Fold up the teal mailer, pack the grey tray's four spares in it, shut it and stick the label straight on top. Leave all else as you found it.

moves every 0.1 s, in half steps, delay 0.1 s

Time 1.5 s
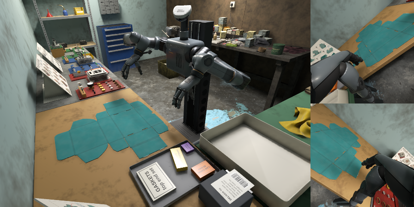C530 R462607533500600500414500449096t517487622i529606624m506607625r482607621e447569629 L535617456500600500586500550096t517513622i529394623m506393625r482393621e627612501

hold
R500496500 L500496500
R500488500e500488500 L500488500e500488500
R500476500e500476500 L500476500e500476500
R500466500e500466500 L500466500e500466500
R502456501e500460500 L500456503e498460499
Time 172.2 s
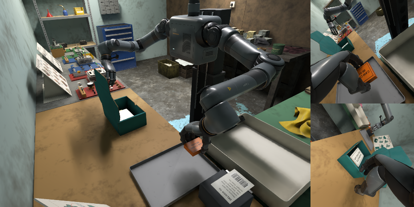C530 R425609509472594481556499417042t517517624i526576625m506576625r485576621e469577611 L535621381500600501548501413050t517486623i527419625m506419624r484419621e607562416

L429496573e493506499
L429498573502498501500
L429496573
L429498573500498500500
L429498573500498500500
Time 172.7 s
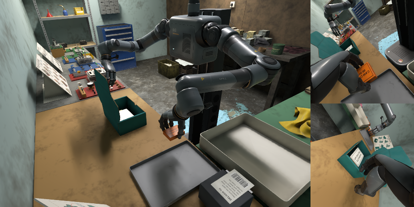C530 R425609509472594481555499417042t517517624i526576625m506576625r485576621e469577611 L516620401500600501550501413050t517486624i527419625m506419624r484419621e604564416

L427498575
L429498573500498503500
L430498572
L431496570502498501500
L431496570500498500500
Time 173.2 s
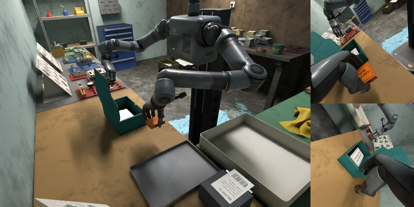C530 R425609509472594481555499417042t517517624i526576625m506576625r485576621e469577611 L498620419500600501551501414050t517486624i527419625m506419624r484419621e594571415

L433498569
L433498569500498503500
L434498567
L434498567502498501500
L434498567500498500500
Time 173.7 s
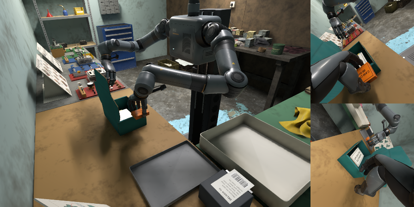C530 R425609509472594481555499417042t517517624i526576625m506576625r485576621e469577611 L478620440500600501553501415050t517486624i527419625m506419624r484419621e578578417

L434498567
L434496567
L434496567500498503500
L441498562
L464498538
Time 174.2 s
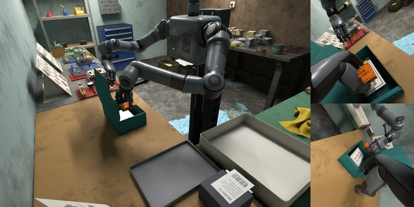C530 R425609509472594481555499417042t517517624i526576625m506576625r485576621e469577611 L461619457500600501554501416050t517486624i527419625m506419624r484419621e559581422

L490498512
hold
hold
hold
hold
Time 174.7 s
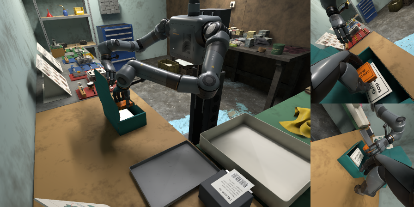C530 R425609509472594480556499417042t517517624i526576625m506576625r485576621e469577611 L457619461499600501554501416050t517486624i527419625m506419624r484419621e554582424

L485534508498500499500
L475566513
L482574511
L495564503
L502548501
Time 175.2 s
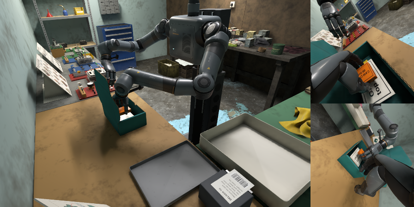C530 R425609509472594480555499417042t517517624i526576625m506576625r485576621e469577611 L453632463500600501554501416050t517486624i527419625m506419624r484419621e551585428

L503530500t501491499i500505500m500502500
L503514500t500497500i500502500m500501500r500501500
L500502500t500501500i500499500m500499500r500499500
Lt500501500i500499500m500499500r500498500
Lt500502500i500498500m500498500r500497500
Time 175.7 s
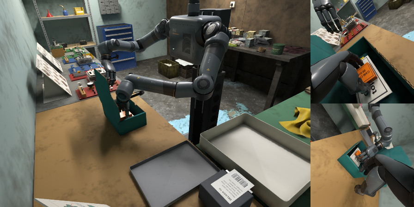C530 R425609509472594480556499417042t517517624i526576625m506576625r485576621e469577611 L453638463500600501554501416053t517488624i527418625m506418625r484418621e551587429

Lt500502500i500497500m500497500r500497500
Lt500506500i501495500m500494500r500495500
Lt500509500i501492500m500492500r499492500
Lm500494500
Lr500496500
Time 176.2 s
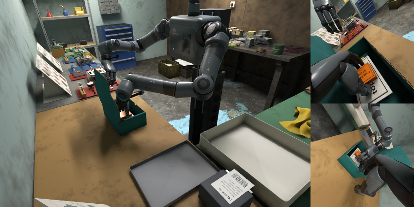C530 R425609509472594480556499417042t517517624i526576625m506576625r485576621e469577611 L453638463500600501554501416067t517495624i527411625m506411625r484411621e551587429

Li500499500
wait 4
L500498500
hold
hold
hold
R504486490500486500500t500498500i500502500m500502500r500502500 L500454500
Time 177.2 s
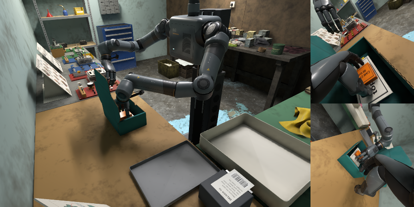C530 R425609509472594480556499417042t517517624i526576625m506576625r485576621e469577611 L453638463500600501554501416072t517498624i528409625m506409625r483409621e551587429

R506472481503470500500t500497500i500503500r500503500 L501408498500502500500
R507466477503466500500t500496500i500504500m500503500r500504500 L509396487497512503500
R508468475503466500500t500498500i500502500r500502500 L515408473498522506500
R507468477503466500500t500497500i500503500m500504500r500503500 L520426465498528509500
R507468477503468500500m500502500r500502500 L524442460497534513500t500499500r500501500
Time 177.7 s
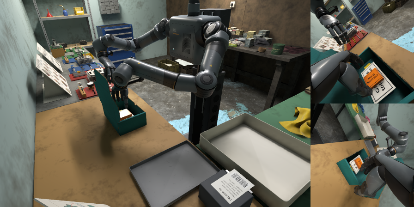C530 R427602504477594476574500432048t517514624i526579625m506579625r484580621e463574604 L455618461497600499547501412072t517498624i528409625m506409625r483409621e551581424

R507470477503468500500t500496500i500504500m500504500r500504500 L525450459497536513500
R507470477504466501500t500498500i500502500m500502500r500502500 L524452457496536510500
R505468476504466501500t500495500i500504500m500504500r500504500 L524454457496536510500
R501468474504468498500t500498500i500502500m500502500r500502500 L524454457495536512500e509468481
R491470468504468498500t500495500i500505500m500505500r500505500 L525454456495534512500
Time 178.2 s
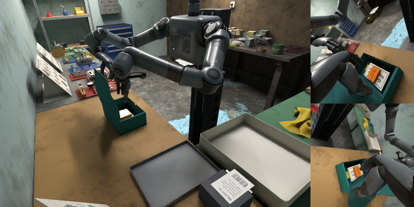C530 R429593497486595473593503462058t517510624i527584625m506584625r484584621e456569591 L461602448484599499512501401072t517497624i528409625m506409625r484409621e554574418

R477470459503470500500t500498500i500502500m500502500r500502500 L524452454497534513500
R453480451502480501500t500495500i500505500m500505500r500505500 L515454449498536511500i500501500m500501500
R437492451502492501500 L497458442496534510500
R455498469 L460472439496522507500
R482500490 L435488444499510502500
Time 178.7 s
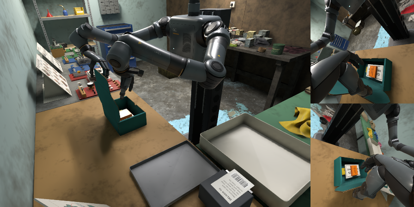C530 R421588486492596473598503481068t517505624i527589625m506589625r484589621e451560569 L465590435473596503482498402071t517497624i528410625m506410625r484409621e554566415

R496500502499500502500 L451496468
L482498493497500500500
R503498503
hold
hold
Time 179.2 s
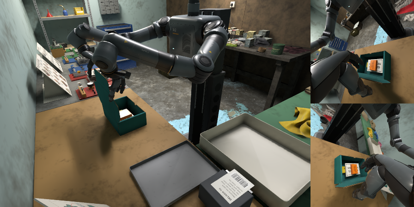C530 R418588485491596473598504481069t517504624i527590625m506590625r484590621e451559567 L455589428472596503477496403071t517497624i528410625m506410625r484410621e543561418

hold
R496502502 L497502503
R497502500
hold
L500500500
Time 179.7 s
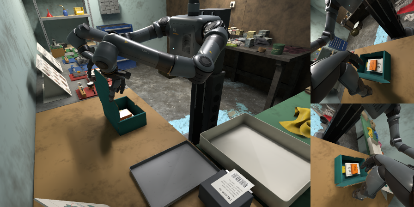C530 R418588485491596473598503481069t517504624i527590625m506590625r484590621e451559567 L455589428472596503478496403071t517497624i528410625m506410625r484410621e543561418

hold
hold
R500526500 L500522500
R500550500 L501544498
R500562497500502500500 L500554497
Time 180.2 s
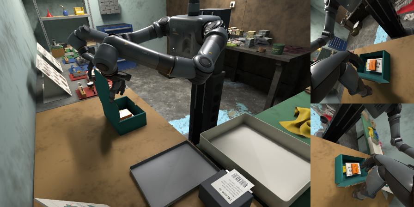C530 R418592485491596473598504481069t517504624i527590625m506590625r484590621e451560566 L455592428472596503478496403071t517497624i528410625m506410625r484410621e543562418

R498556496500504500500t500502500i500498500m500497500r500497500 L497550497500498500500t500497500i500502500m500502500r500502500
R500538500498508499500t500503500i500499500m500499500 L500538500502494501500t500496500m500501500
R503512500497512497500t500507500i500497500m500498500r500495500 L502524501502488501500t500498500i500502500m500502500
R504500501497514497500t500504500i500497500m500496500 L503510503503486500500t500499500m500501500r500504500
R506498502498514499500i500499500m500498500r500495500 L503502503504484501500t500495500i500503500m500502500r501506500
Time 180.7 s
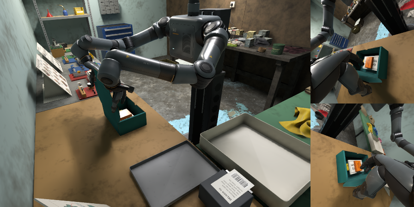C530 R418602484491596472596502474063t517508624i527588625m506588625r484586621e453565568 L455603428472596502484497401066t517494624i527412625m506411625r484411621e546567419

R505500504498516499500t500506500i500496500m500497500 L505498504503482503500t500498500m500502500r500502500
R507500504497520497500t501508500i500495500m500497500r500496500 L507500504503478503500t500495500i500505500m500505500r500505500
R513500506496524499500t501511500i500493500m500496500e506516542 L511500509503474503500t500496500i500505500m500505500r500501500
R516500509496528499500t501505500i500497500m500498500 L514500512502470504500t500501500i500505500m500505500r500500499e547514488
R518500507496528499500t501507500i500497500m500498500 L514498512502468504500i500505500m500505500r500499500e549512489
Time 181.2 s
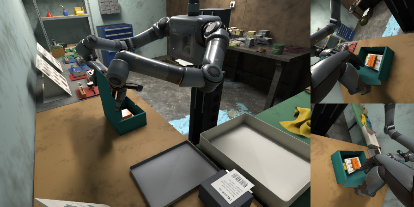C530 R420602485487595472591500458051t517515624i527582625m506584625r484582621e454569576 L456603429470595500501500400058t516490624i527417625m506416625r484415621e553571417

R517500504496530499500t501505499r500498500 L512500510502468504500i500505500m500505500e545512494
R514502502494532500500t501511498i499492499m500493499 L508500509502468504500i500505500m500505500
R516502500496534502500t501511498m500492499 L505500512502468504500i500505500m500505500r500501500
R517502499497534500500t501510498i499493499m500493499 L505500512502468504500i500505500m500505500r500500499
R517502496496534499500t501509499i500495500m500494500 L504500511502468504500i500505500m500505500
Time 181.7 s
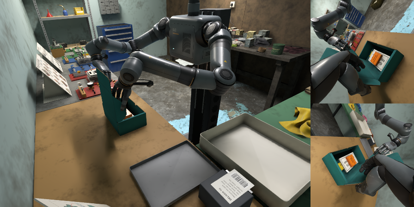C530 R424602487478594474573498431035t516523623i526573624m506576624r484581621e458574587 L459603432468594490533502406052t515493623i526425625m506424625r484414621e565574416

R514500493496532502500t501508499i500495500m500495500 L501500511500470506500i500505500m500505500r500499500
R512500492496532502500t501508499i500496500m500496500r500498500 L498502514500470506500i500505500m500505500
R516502490496530502500t501508498i500496499m500496499 L497502516500468506500i500505500m500505500
R518504489497528503500t501508498i500496499m500496499r500498500 L496502517502470504500i500505500m500505500
R514504491499520502500m500497500r500498500 L497502516500478503500i500505500m500505500
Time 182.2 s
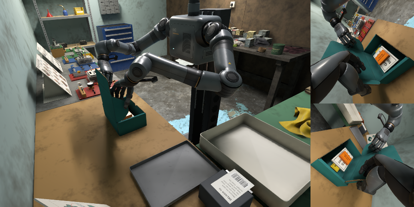C530 R427602485470593478549495413021t516530622i525567624m506569623r485579621e462578594 L459603436469593482559504419045t515493623i525432625m506432625r484415621e572577417

R508502494t501503500i500499500 L497502513497488500500i500505500m500505500
R505502494502502501500t501504500i500499501r500498500 L496502510i500505500m500505500
R505502494503502503500t501501500i500501500 L498502509497498497500i500505500m500505500
R505502494503502503500t501504499i500499500r500498500 L498502509497496497500i500505500m500505500r500499500
R508500494503502503500t501501500i500501500 L498502509497496497500i499505500m500505500
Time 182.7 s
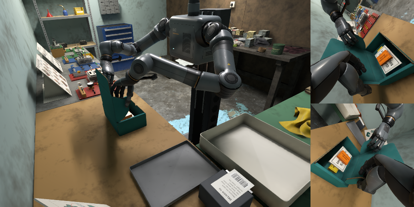C530 R429603484467593482542497409018t517531622i525565624m506567624r485577621e463580594 L459603439471593477566502425038t516494623i525440625m506439625r484413621e572579418

R507500492504506501500t501504499i500499500r500498500 L495502509497490497500i499505500m500505500
R505500491503512500500t501505499m500499500r500498500 L491500511498482499500i499506500m500505500
R505502488502522501500t501508498i500497499m500497500 L490500512500474500500i500505500m500505500
R506502484502532501500r500498500 L488500511500470500500t501493500i500502499m500500499r500501500
R507502482500536500500t501507499i500497500r500498500 L489500509500468500500t501488500i500503498m500500499
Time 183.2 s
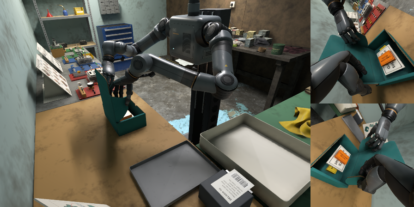C530 R431603482465593487533499406015t517533622i525564623m506566624r485574621e463581592 L457604441475593473575500434031t516494623i524447625m506446625r484415621e570581419

R505500485500530500500t501502500i500500501 L489500506499474502500t501483499i500504497m500501498r500502500
R503502497500506500500t501503499i500499500m500499500r500498500 L497500500499498502500
R499500510500478500500t501500500i500501500m500500501 L508500491500522500500t501487499i499507499m500506499r500502500
R496496517497466497500t501503499i500499500m500499500r500498500 L513496488504534501500t501492499i500505500
R493490518492466493500t501500500i500501500m500501500 L515490489510534504500t500497499i500503500m500503500
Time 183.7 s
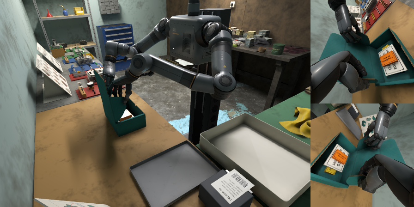C530 R432603480464593491522499402010t517536621i525562623m506564624r485572621e463582590 L456604441478593470580500441012t517479623i524452622m506448623r484417621e569582420

R493484518486470488500t501503499i500499500m500499499r500498500 L513484488518530507500t500491501i501485502m500491501r501515501
R493478518482474484500 L513480485522528508500m500488501
R490476518480476480500t500501500i500500501m500499500r500498500 L513478485525524511500t500492501i502482502m500488501r501514500
R490478518480480477500t500495502i500503501m500502501r500498500 L512476484528520511500t500493500i501492501m500492501r501508499
R487480518480490474500t500491502i500505501m500504501r500498500 L511480481532510509500t500498500i501493500m500492501r500501499
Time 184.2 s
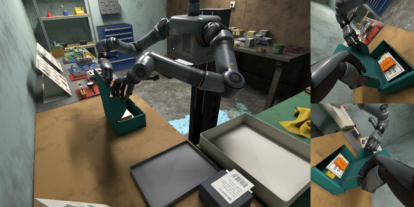C530 R430598484480593470547483413009t517536621i525561623m506563623r485569621e463579596 L460599438465593493560517422013t517471624i525440625m506441624r486431622e575578417

R486482517481500470500t500490502i500505501m500504501r500499500 L510482479534498506500t500497500i500499500m500497501r500502500
R484486515484508470500t500491501i500504500m500504500r500501500 L507486480534490503500t500503499i500495499m500495500r500497500
R484488515487514470500i500503500m500502500 L507488480534486500500t500500499i500500499m500501500r500501500
R484490515487516470500i500503500m500503500r500502500 L507492480533486499500t500506499i500495500m500496500r500496500
R484494515487516470500i500503500 L507494480533484499500t500503500i500499501m500499500r500499500
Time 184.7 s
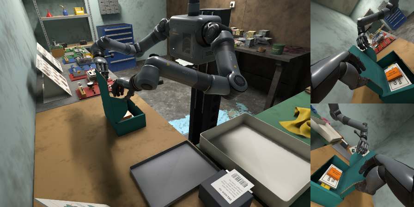C530 R426593489505588453535454418028t517523624i525568624m506568624r485569621e466582597 L462594433459588524561546435020t517470624i525434624m506434625r486434621e579582419

R482496511489518470500m500503500r500502500 L503498481532482496500t500508500i500495501m500495500r500495500
R483500507495520469500t500499500i500502500r500502500 L500500482531482492500t500505500i500499500m500498500r500498500
R483504504498520469500 L497504485529482491500t501505500i500497500m500497500r500497500
R485510503499518470500t500498500i500502500m500502500r500502500 L496510483529480488500i500499500
R486512501502518470500 L495512485527480487500t501503500i500497500m500498500r500498500
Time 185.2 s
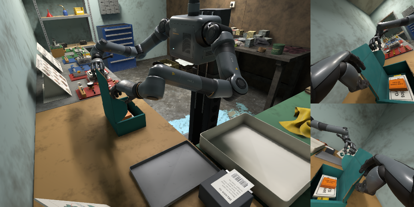C530 R422593491521581445505443418032t517522624i526571625m506571624r485572621e469586599 L462594429459581542573557462032t517478623i526430625m506429625r485429621e581585422

R484510500502520470500t500498500i500502500r500502500 L493510486527480487500t500503500m500498500r500498500
R484510500502520470500r500501500 L495512488527480487500t500501500i500498500m500498500r500498500
R486510501501520469500t500498500m500501500r500501500 L496512486527480487500t500501500i500498500m500498500r500498500
R486512501501520469500i500501500 L495512485526480485500
R485512503502520470500i500501500m500502500r500501500 L495512485526482485500t500501500m500498500r500498500
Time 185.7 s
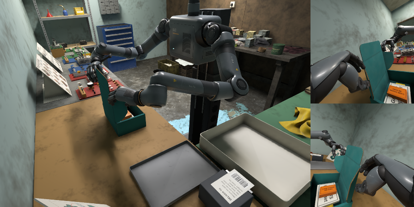C530 R418596491534573441474447419037t517520624i526573625m506573624r485574621e470587599 L461597425460574555585552492037t517480623i526427625m506426625r485426621e583587423

R485512503502520470500t500499500i500501500r500501500 L496512486527480487500i500499500m500499500e508496497
R484512500502520470500t500498500i500502500m500502500r500502500e499496510 L495512488527480487500t500502500i500499500m500498500
R486512501502520470500e499496510 L496510486527480487500i500499500m500499500
R485510503502520470500i500502500r500502500 L496510486527480487500t500502500i500498500m500499500r500499500
R486512501502520470500t500499500m500501500 L495510488526480485500m500499500
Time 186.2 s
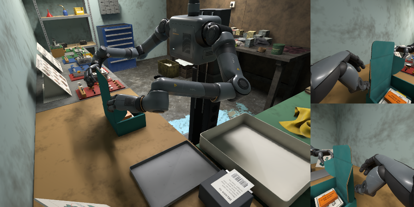C530 R415598491542564436448459425041t517518624i526575625m506576624r485575621e471587601 L459599422459565564590540517040t517482623i526425625m506424625r485425621e585587423

R487512499502520470500t500499500i500501500m500501500 L494512489526480485500t500501500r500498500
R491518495502518473500 L491520495525482487500
R496524489503516476500t500499500 L489524501522484490500
R499518492500510484500 L492516503514490493500
hold
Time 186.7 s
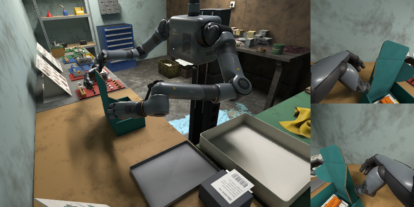C530 R412603489547553429426479436043t517517624i526577625m506577624r485577621e472588602 L457604420454553571589521542044t517484623i526424625m506424625r485423621e586587423

L500500500
L500500500
Lt500499500
hold
Lt500498500
R500498500
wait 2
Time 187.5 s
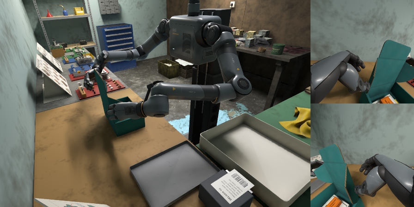C530 R412603489547552429426479436043t517517624i526577625m506577624r485577621e472588602 L457604420454553571588520542043t517484624i526424625m506424625r485423621e586587423

hold
Le496510507
Le490530523
Le483544538
Le479546543
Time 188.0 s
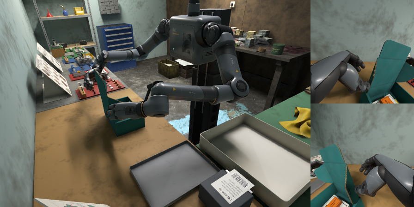C530 R412603489547552429426479436043t517517624i526577625m506577624r485577621e472588602 L457604420454553571588520542043t517483624i526424625m506424625r485423621e585590425

L499502502e475544544
Le473540546
Le480526533
hold
L500500500
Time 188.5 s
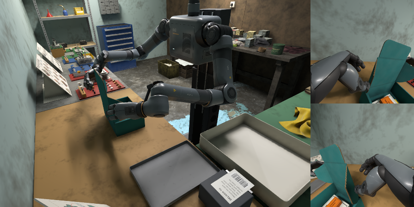C530 R412603489547552429426479436043t517517624i526577625m506577624r485577621e472588602 L457604420454553571588520542043t517483624i526424625m506424625r485423621e579600436

hold
Lt501500501
R503500500 L499500502
R514502493507510492500 L482500508505504494500
R526504485512522484500t500499500i500501500m500501500r500502500 L460498516510508485500t500501500i500499500m500499500
R535502475507520485500 L460498531509506487500r500499500
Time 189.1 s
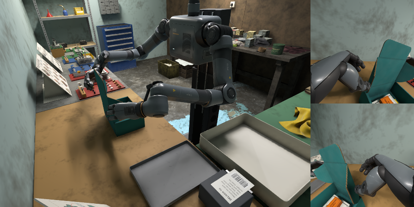C530 R413603489546553429425480437043t517517624i526577625m506577624r485577621e472587603 L456604420454553572589519542044t517484624i526424625m506424625r485423621e577600436

R543502466504512493500t500502500i500498500m500498500r500498500 L475498544504502493500t500498499i500502500m500502500r500502500
R540500463502508494500t501504500i500498500m500499500 L485500551502496494500t500493499i500503500r501507500
R531500464502506494500t501509499i500495500m500498500r500495500 L488502545502494494500t501489498i500505499m500503499
R520502467502506494500t502517497i499491499m500496499 L485502535502494494500t501491499
R512502474504506493500t503519496i499490498m500494499r500495500 L484504528504494493500
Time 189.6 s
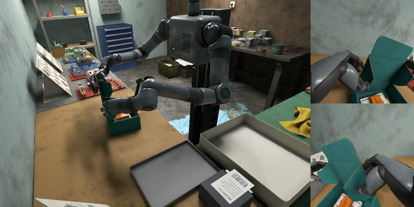C530 R422604481542553426416492447041t516518624i526575625m506576624r485576621e474589604 L449604430461553576591508541041t516482624i526424625m506425625r485427621e572600436

R507502480502504494500t502511498i500494499m500496499 L486502522t501495500i500503500
R504502483501502496500t501508498i499492498m500495499r501494500 L488502516503498497500t501494499i500503500
R502502486503502497500t500506499i499492499m500495500 L490502512503498497500t501494499m500501500
R502502486503502497500t500507499i499492499m500495500r500496500 L490502512503498497500t501493499i500504500
Rt501507499i499492499m500496500r500497500 L491500511501500496500
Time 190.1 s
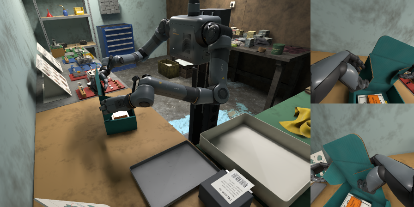C530 R424604475542553426413498450016t517535621i525566623m506568623r486568621e474591599 L445605436460552575589503545033t516476623i526427624m506426624r485430621e570600438

Rt501508498i499492498m500496499r500496500 L492500509500500497500t501492498i500504499m500501500
R503500497500500500500t501509497m500496499r500496500 L495500509501500498500t501492498i500505499
R503500497t500506499i500495499m500498500 L495502509501500498500t502491498m500501500
R500500506496496505500t500502500i500498500m500500501r500501500 L494502510501500498500t502490498i500506499m500501500
R496498517494490510500t501500500i500499500m500502501r500503500 L494502510503500497500t502489498i499507499
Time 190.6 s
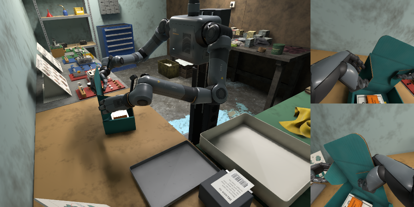C530 R424604474541553425413499452010t516537621i525563623m506562623r486562621e474592598 L444605437460553575588500547031t516475623i526427624m506428624r485430621e569600438

R489496528497488516500t500499500i500500499m500503500r500504500 Lt501489497m500501499
R484494534501490517500t500502499i500497499m500500499r500501500 L499500504t501491497i500504499m500501499
R481492534507492514500t500501499i500497499m500501499 Lt501494498m500502499
R477488530514496512500t500500499i500498499m500502500r500501500 Li500502499
R481488518513500509500t499491500i500505500m500508501r499509500 Lt501492498i499507499m500507500r501506500
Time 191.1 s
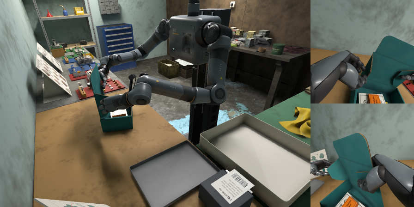C530 R421603481540557428417488445014t517535622i525566624m506564623r486565621e473587604 L443605438461552576588498547014t518462620i525435623m506429623r485430621e568601438

Rt500483501i501512500m500511501r499510500 Lt501492498i499508499m500507500
Rt500481501i501513501m500509501r499510500 Lt500498500i500504500m500504500
Rt500483501i501507501m500506501 L500500500t499506503i500498501m500499501
R492488501505502504500t500488501 Lt499512504i501494502m500496501
R475464505515504510500 Lt499512503
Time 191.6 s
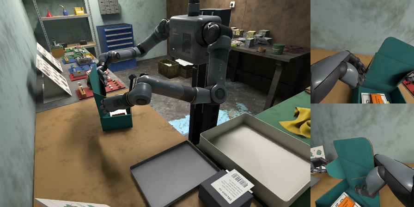C530 R419602483537563432418488444043t517517623i526577624m506575624r485576621e471585605 L443605438461552576588498547002t519456619i525440622m506436623r486435621e568601438

R461442503525506514500t500496500i500502500m500503500r500503500
R457426495527510515500t500499500
R471448494516508512500t501502500 Lt500498500i500503499m500503500r500503500
R490480496506502505500t501505500
Rt500507500
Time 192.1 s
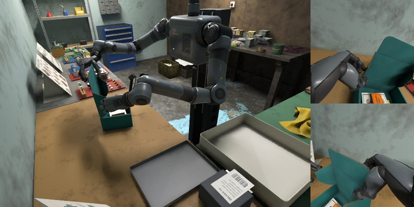C530 R410589483526577442416489447057t517506623i527579625m506579624r484580621e463577601 L443605438461552576588498547019t517469622i525434624m506433624r486436621e568601438

R500500500500500500500t500507500 L500500503i500502500
Rt500506500 Lr500501500
Li500501500
R500498500t500503500
R496492499503500503500 L500500500
